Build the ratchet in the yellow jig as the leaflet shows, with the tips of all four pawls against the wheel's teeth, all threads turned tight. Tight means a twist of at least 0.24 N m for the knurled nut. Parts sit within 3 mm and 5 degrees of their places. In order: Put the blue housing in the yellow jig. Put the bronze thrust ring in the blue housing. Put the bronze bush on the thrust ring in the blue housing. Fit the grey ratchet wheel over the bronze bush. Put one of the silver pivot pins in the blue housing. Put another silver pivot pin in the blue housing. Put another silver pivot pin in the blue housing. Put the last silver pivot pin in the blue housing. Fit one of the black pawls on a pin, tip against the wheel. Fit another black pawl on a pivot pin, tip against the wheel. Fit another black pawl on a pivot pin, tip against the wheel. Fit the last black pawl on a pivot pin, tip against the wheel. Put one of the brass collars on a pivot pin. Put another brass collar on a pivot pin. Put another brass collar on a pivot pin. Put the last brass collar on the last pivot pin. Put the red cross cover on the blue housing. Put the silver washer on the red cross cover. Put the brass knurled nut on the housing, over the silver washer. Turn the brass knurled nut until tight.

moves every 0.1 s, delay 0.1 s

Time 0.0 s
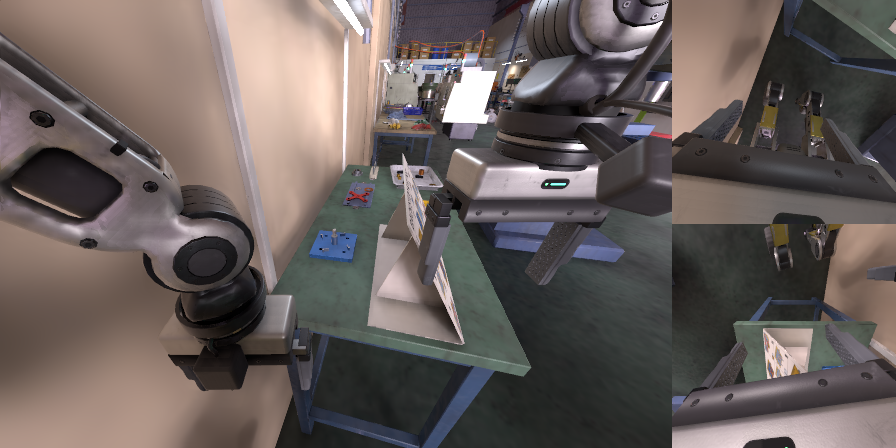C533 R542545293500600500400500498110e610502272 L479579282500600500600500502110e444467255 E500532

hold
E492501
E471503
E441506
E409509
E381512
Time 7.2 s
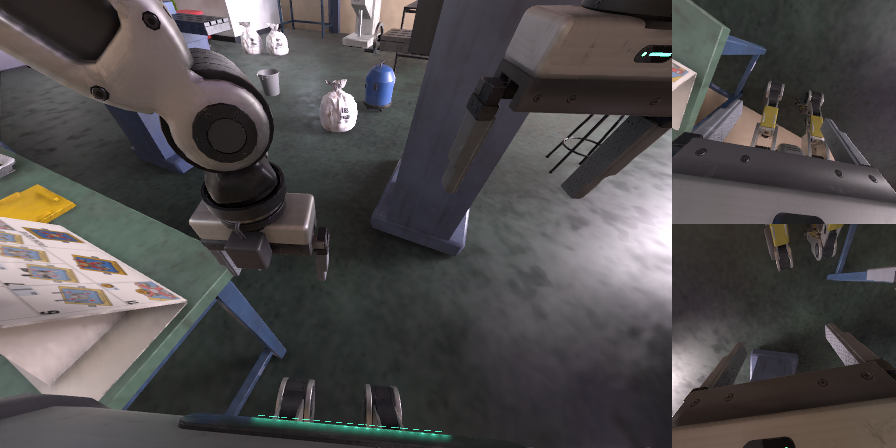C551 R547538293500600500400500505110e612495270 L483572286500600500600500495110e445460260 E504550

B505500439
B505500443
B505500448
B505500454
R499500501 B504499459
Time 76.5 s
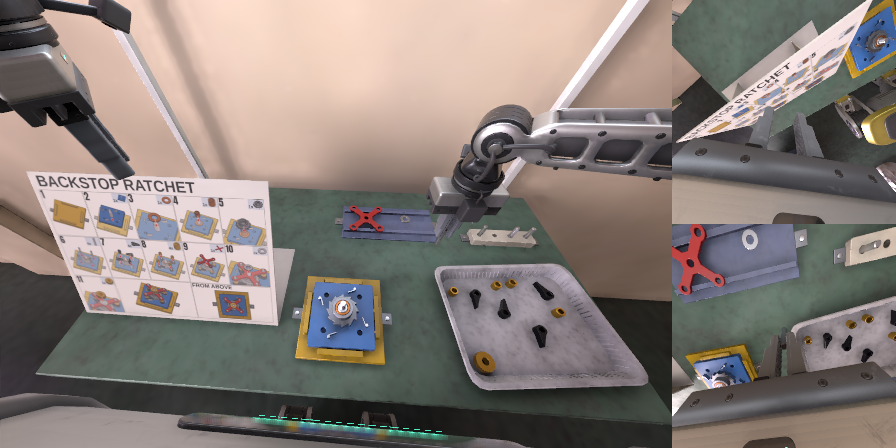C551 R556594320500600500600500498009e613523280 L432546310499600500564501423030e382508261 E504550

R448501481500498500500
R448500481
R448500480e463498524
R449500480500499500500e460496522
R449500481
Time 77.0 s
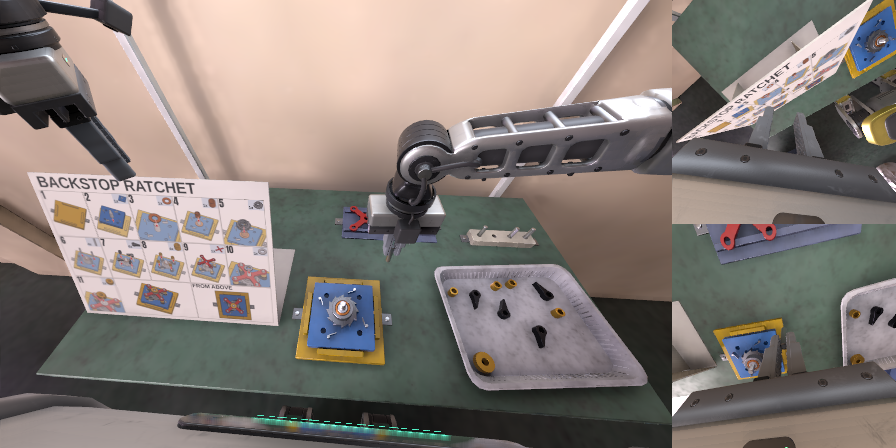C551 R527594309501600500600499500009e595522294 L432546310499600500564500423030e382508261 E504550

R448501482500499501500
R450506482500499501500
R461518485
R473528490500499500500
R487531495
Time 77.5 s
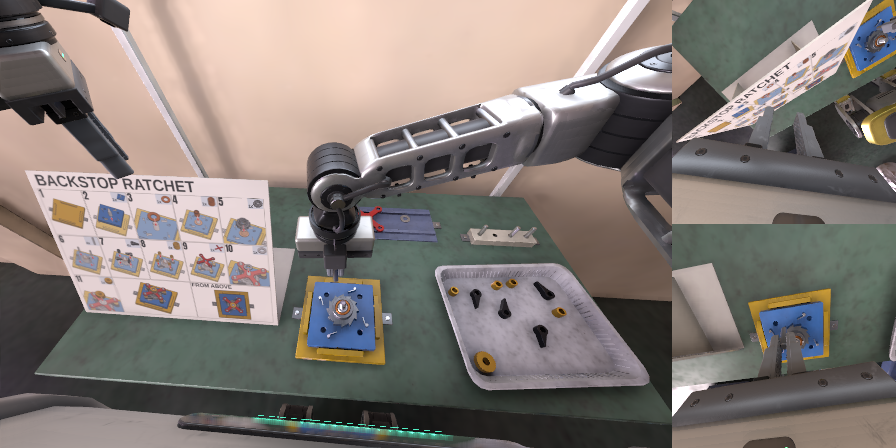C551 R501597299501600500600499502009e571524303 L432545310500600500564500423030e382508261 E504550

R496528499
R500516500
R500505500
hold
hold
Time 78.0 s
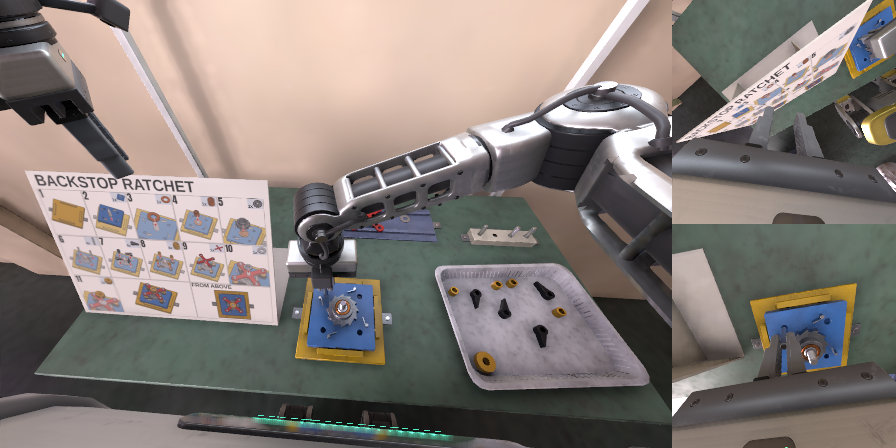C551 R498609298501600500600499502009e565531303 L432545310500600500564500423030e382508261 E504550

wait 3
R501501500
R501503501500500501500
R501504500
R501504500
R500504500
R500505501
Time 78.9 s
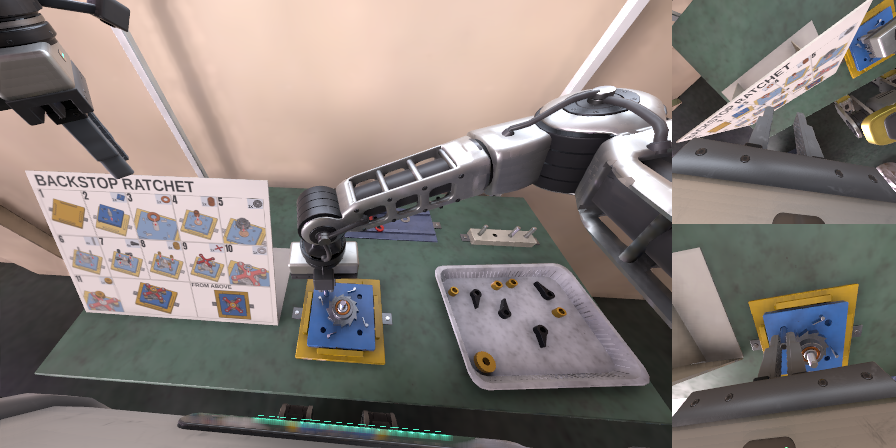C551 R498610298500600500600500503009e566532303 L432545310500600500564500423030e382508261 E504550

R500505500
R500505500
R500504500
hold
hold
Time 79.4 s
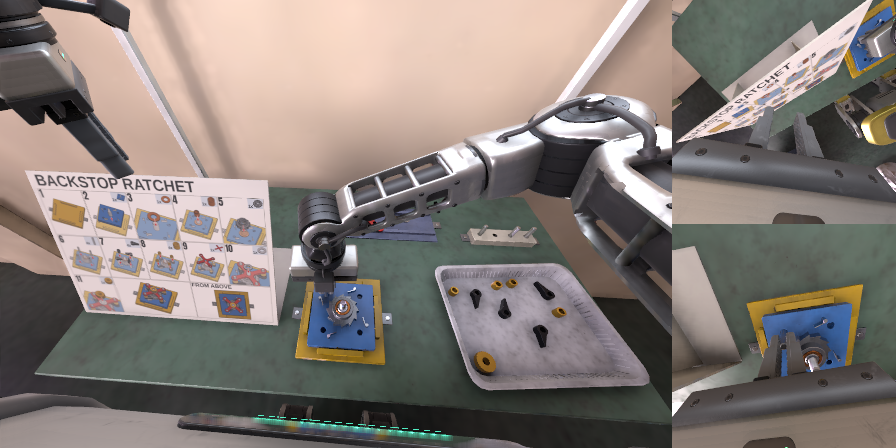C551 R498612298500600500600500503009e566533303 L432545310500600500564500423030e382508261 E504550

R500500500500500500510
hold
hold
hold
R500498500
R500487500
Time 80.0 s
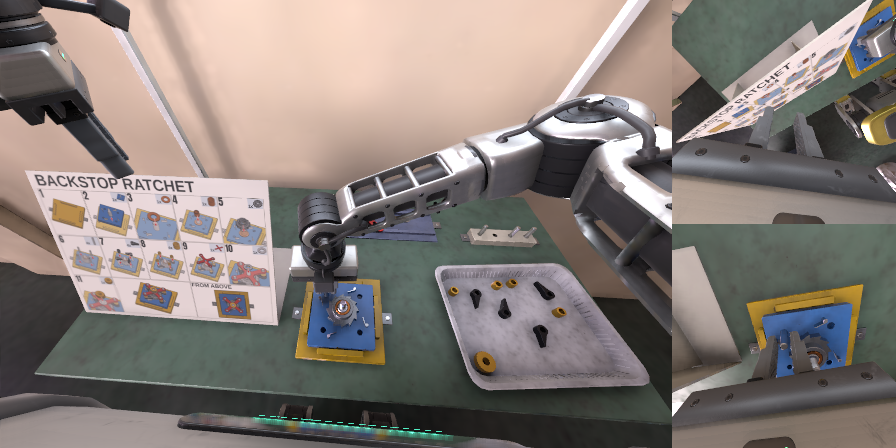C551 R498612298500600500600500503019e566533303 L432545310500600500564500423030e382508261 E504550

R502476501
R510475505
R521480509
R534487514
R544494518e541490489
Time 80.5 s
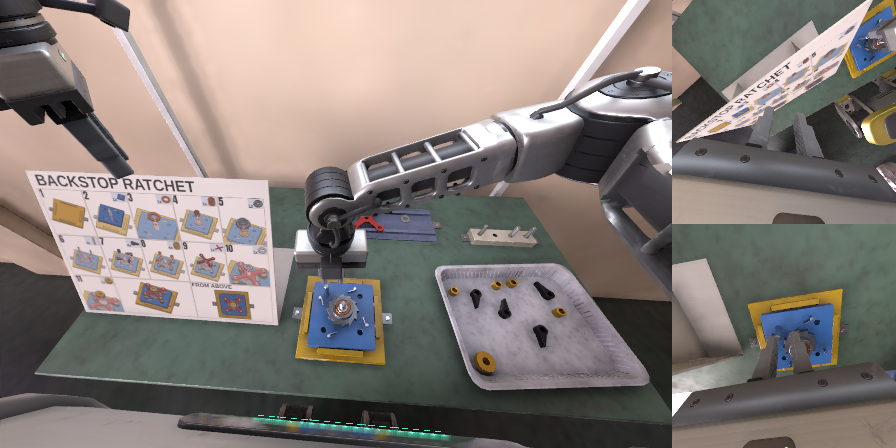C551 R502603300500600500600500503019e572527302 L432545310500600500564500423030e382508261 E504550

R548498520
R547499520500500500503
R547500519
R547500520
R548500520
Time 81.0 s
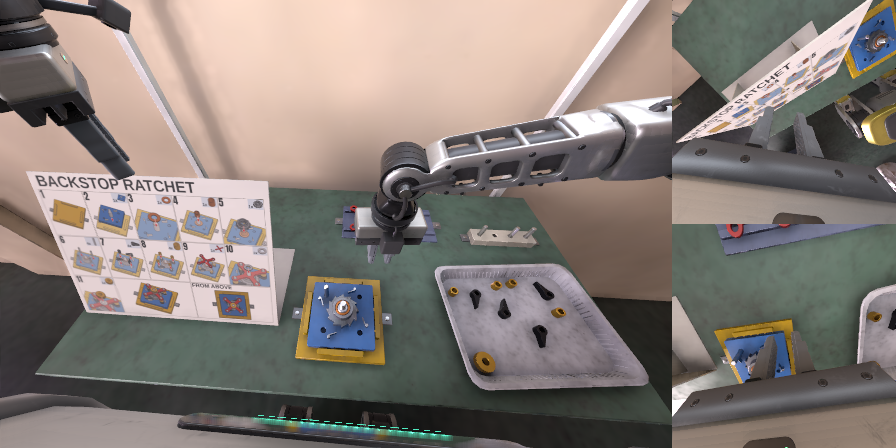C551 R527601311499600500600501502022e595525294 L432546310500600500564500423030e382508261 E504550

R548500520
R547500520e526497479
R547500520
R547500520
R548500520
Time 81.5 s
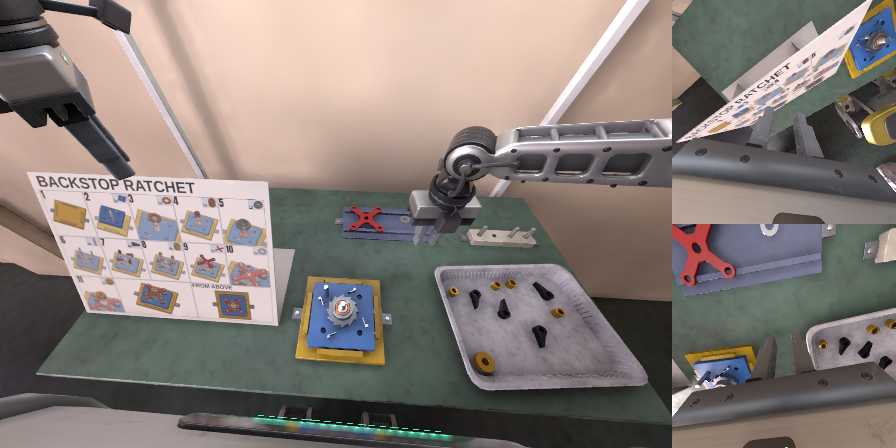C551 R553601322499600500600501502022e611525283 L432546310500600500564500423030e382508261 E504550

R548500520
R547500520
R547501520
R547502520
R546506519e502501497
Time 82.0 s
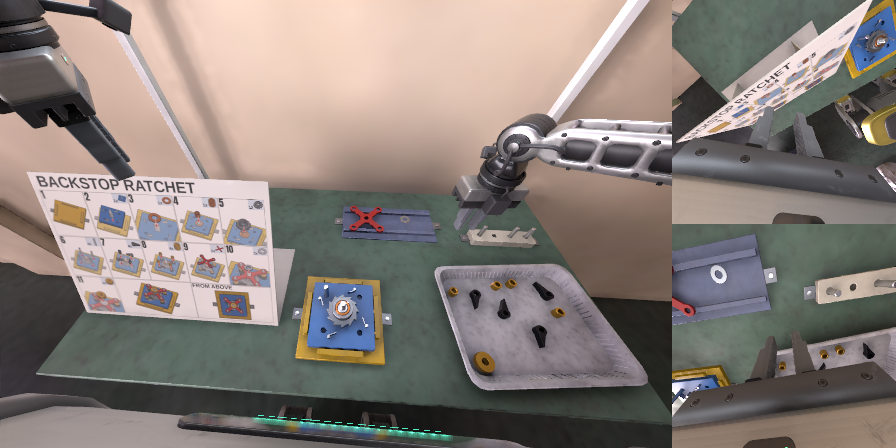C551 R579601333499600500600501502022e618526275 L432546310500600500564500423030e382508261 E504550

R542511518500500499503
R530515514
R517517507
R508511503
hold
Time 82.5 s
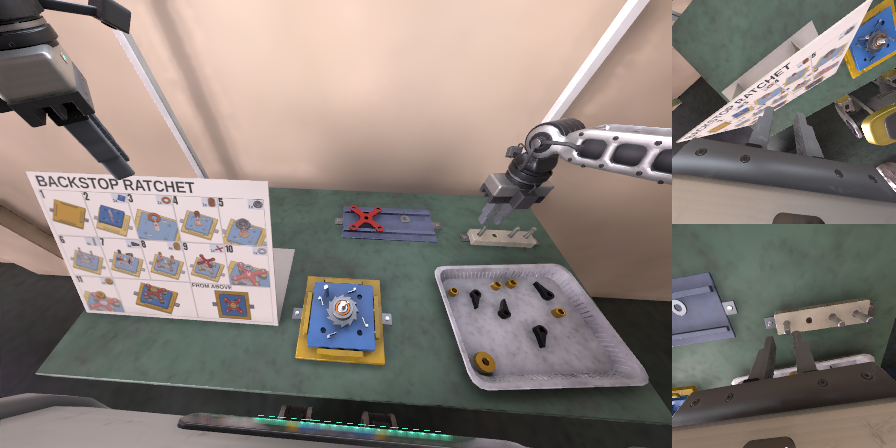C551 R598608341500600499600500502025e617529276 L432546310500600500564500423030e382508261 E504550

hold
hold
hold
R500508499
R500515499
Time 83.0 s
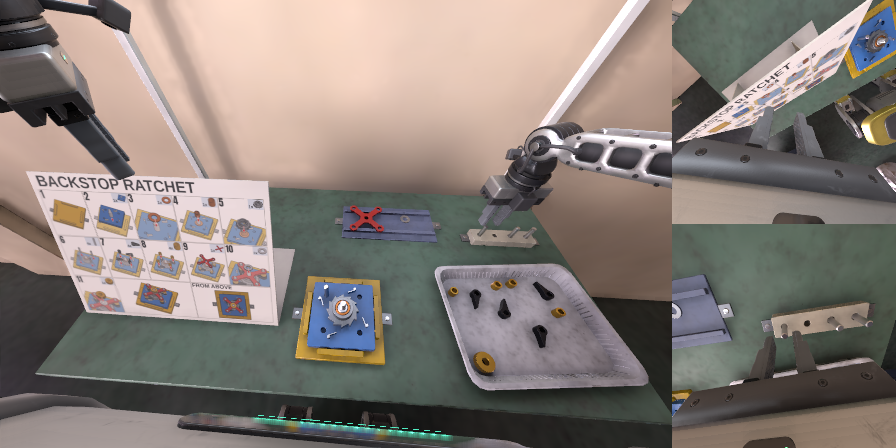C551 R599608342500600500600500502025e617530276 L432546310500600500564500423030e382508261 E504550

R500517499
R500515500
R500509499
hold
hold
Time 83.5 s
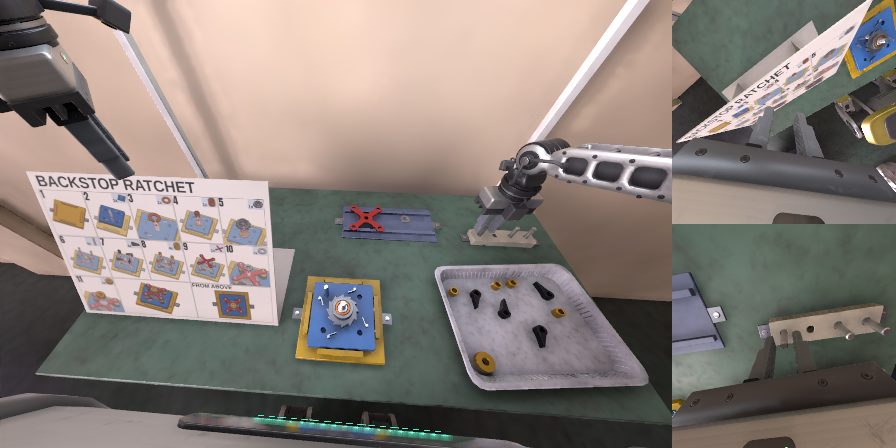C551 R599616341500600500600500502025e616533277 L432546310500600500564500423030e382508261 E504550

hold
R499500500500500500475
hold
hold
hold
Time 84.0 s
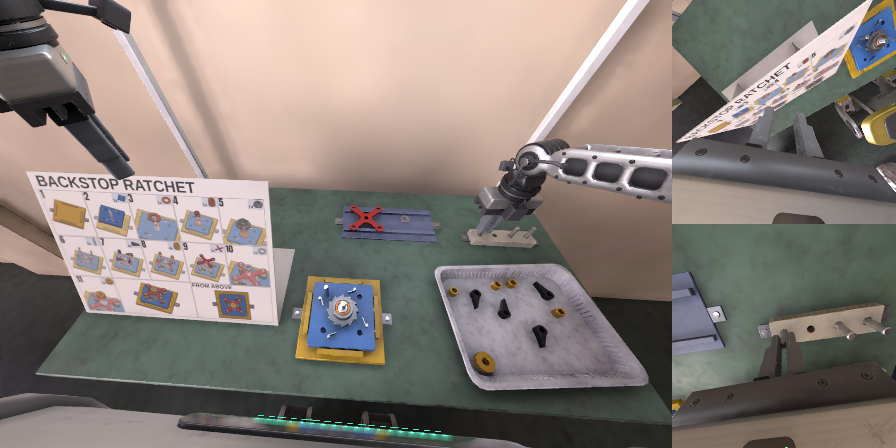C551 R599616341500600500600500502009e616533277 L432546310500600500564500423030e382508261 E504550

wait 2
R500485500
R498469500
R491460496
R481460489
R469467483
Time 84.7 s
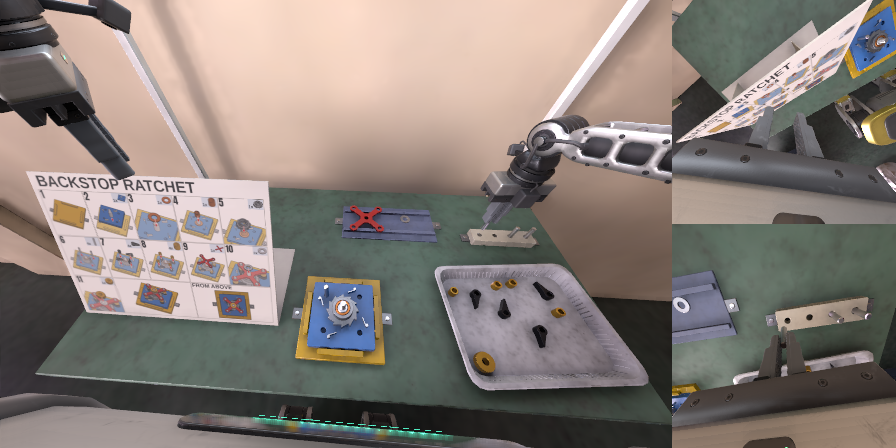C551 R596603340500600500600500502009e618528275 L432546310500600500564500423030e382508261 E504550

R460478479
R455488476e499489500
R452495475
R451499475
R451500475
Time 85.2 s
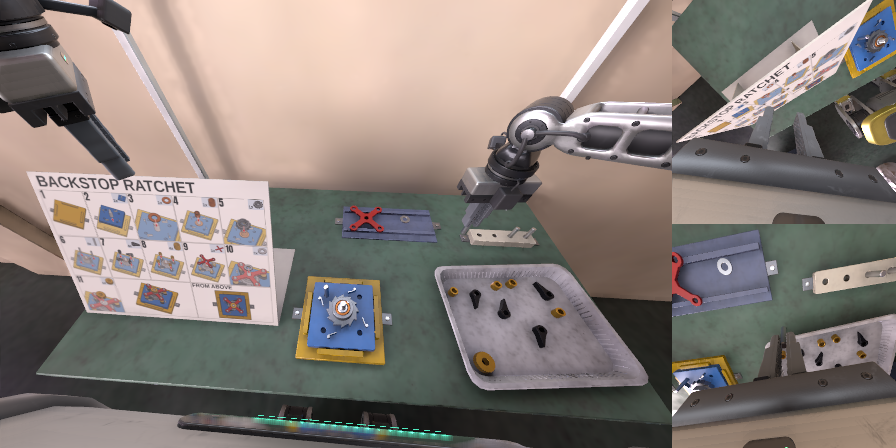C551 R573594327501600500600499502009e619522274 L432546310500600500564500423030e382508261 E504550

R451500475500500501500
R451500475
R451500474
R451500474e476496523
R451500475e470494525
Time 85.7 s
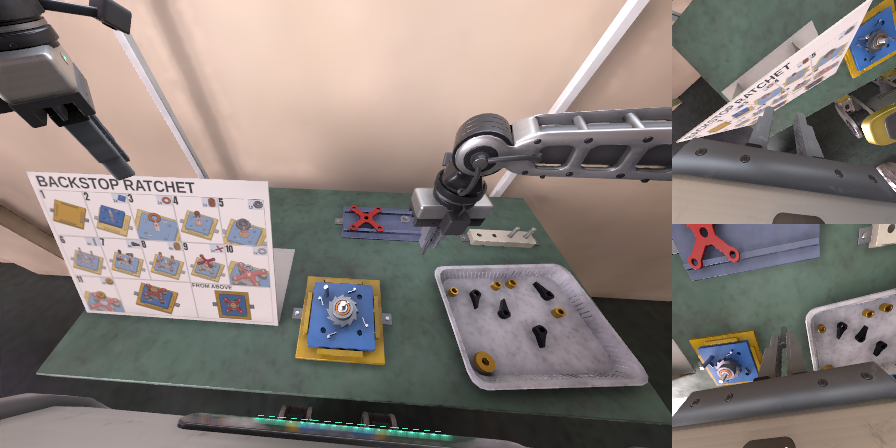C551 R546594313500600500600500502009e611521282 L432546310499600500564500423030e382508261 E504550

R452500475
R452502475
R454506476
R463518480
R474529487
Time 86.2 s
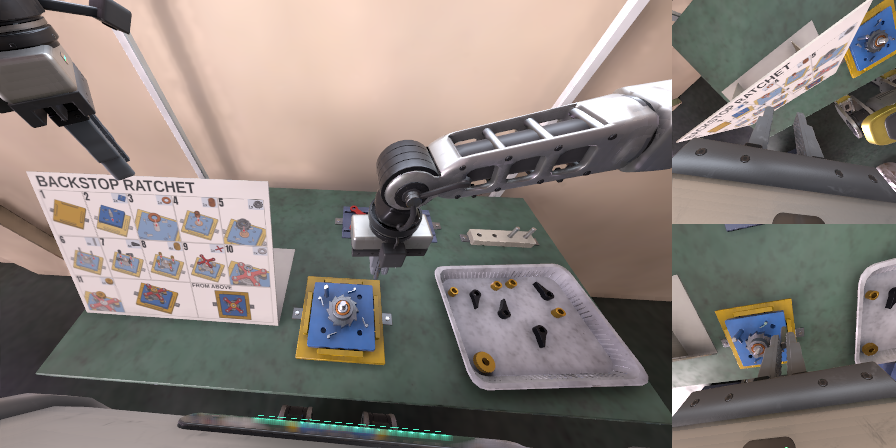C551 R521596299500600500600500503009e592521296 L432546310500600500564500423030e382508261 E504550

R487531494
R497527498
R501516499
R500505500
hold
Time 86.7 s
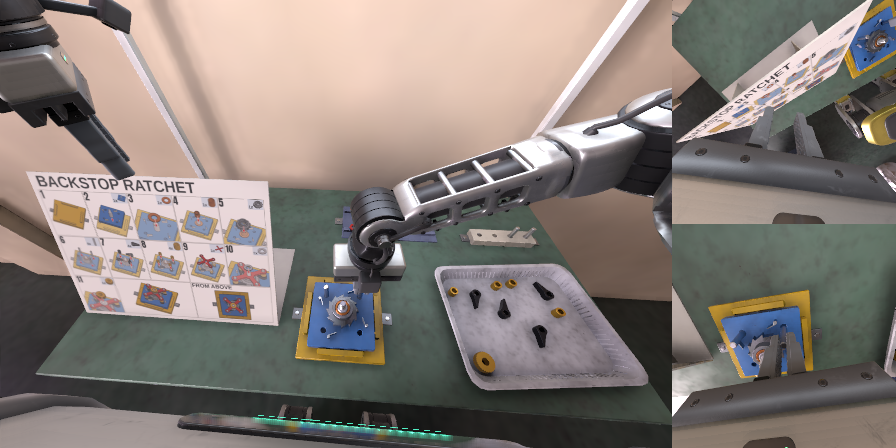C551 R516609296500600500600500502009e584529299 L432546310500600500564501423030e382508261 E504550

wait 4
R501501501
R501503501
R501505501
R500505501
R500504500
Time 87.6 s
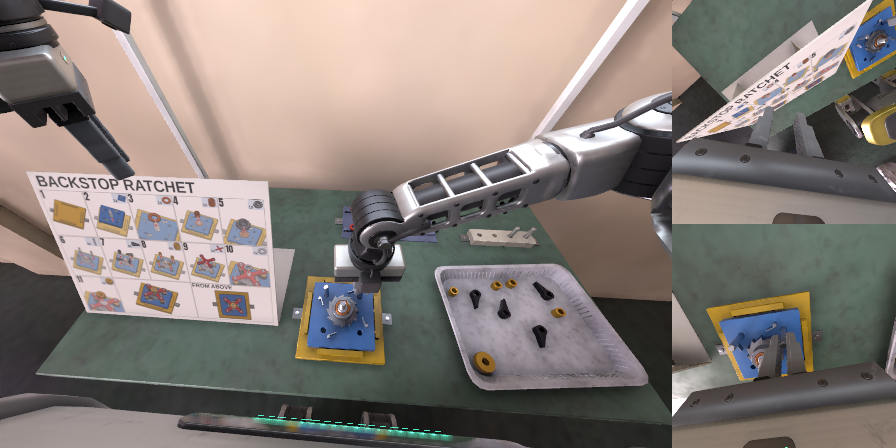C551 R516610297500600500600500502009e584530299 L432546310500600500564500423030e382508261 E504550

R500505500
R500507500e495501501
R500500500e499500500
hold
hold
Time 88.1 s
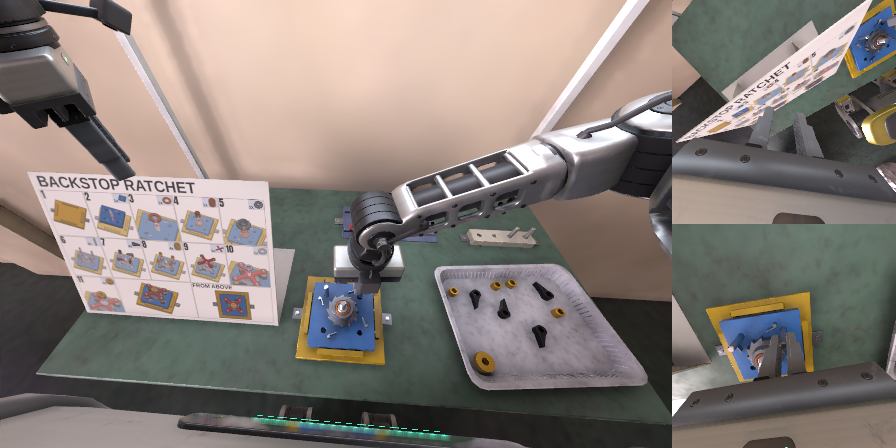C551 R516610297500600500600500502009e583530300 L432546310500600500564500423030e382508261 E504550

hold
hold
hold
R500497500
R500495500
hold
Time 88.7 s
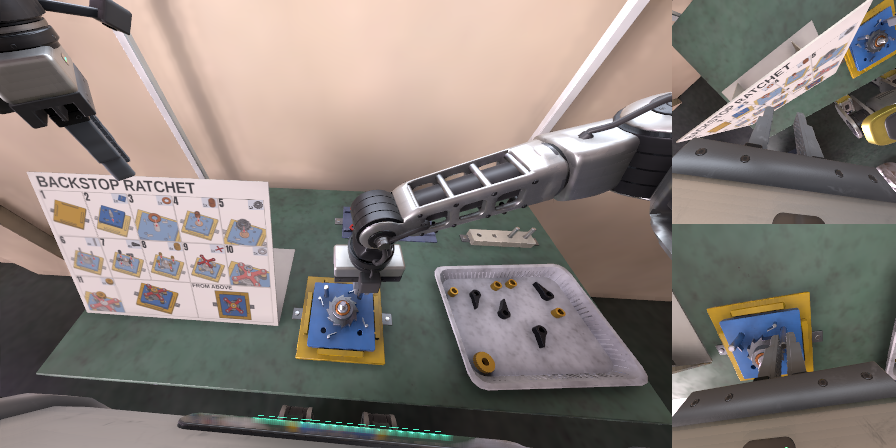C551 R516610297500600500600500502009e584530299 L432546310500600500564500423030e382508261 E504550

hold
hold
R500501500499500499500
R499502499
R499504499
R500505500
